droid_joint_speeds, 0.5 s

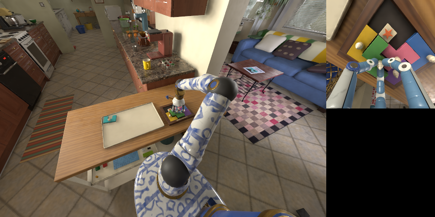R joints -97 -45 -128 102 -43 56 80, 389 -334 57, 0 0 -100, -4 -100 0, 12, tips 0 -15 146, 11 6 146, -13 7 146. Torso joints 489. Base. Camera 3 103 713, 54 -41 -74, -61 -80 0

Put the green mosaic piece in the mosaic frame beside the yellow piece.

[0.00, -0.04, -0.01, -0.01, -0.02, -0.03, -0.02, 1.00, 0.000, 0.000, 0.000, 0.000, 0.000, 0.000, 0.000, 0.000, 0.000, 0.000, 0.000, 0.000, 0.000]
